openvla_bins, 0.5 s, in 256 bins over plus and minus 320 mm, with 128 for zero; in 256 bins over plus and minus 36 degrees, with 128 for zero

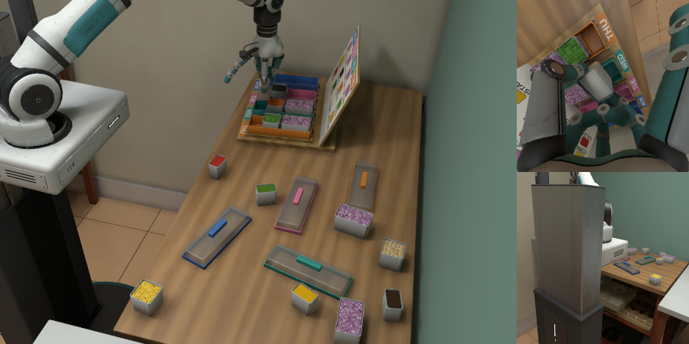R 21 -276 1587, -2 77 63, 8 -63 77, 36, tips 0 -49 148, 110 -36 130, 7 12 145, -8 12 146, 20 7 94. Base. Camera 954, 2 -77 -64

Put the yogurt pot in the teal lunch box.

125 128 145 128 138 136 33 128 128 128 128 128 128 128 128 128 128 128 128 128 128 128 128 128 128
